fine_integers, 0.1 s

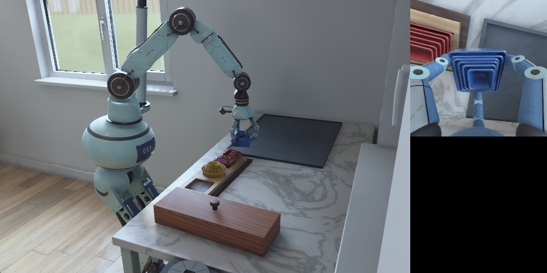R 465 171 95, 1 0 -100, 36 93 0, 93, tips 0 -59 147, 48 28 147, -42 24 147. Base. Camera 984 -1292 700, -40 84 -36, 91 42 -4
46511,17088,9467,5660,30808,30,9308,0,-5929,14679,4798,2781,14682,-4249,2414,14676,0,0,0

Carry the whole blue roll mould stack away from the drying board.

46389,16467,11107,6131,30714,30,7811,0,-4847,14674,3296,1619,14486,-2936,1660,14474,1,-13,0
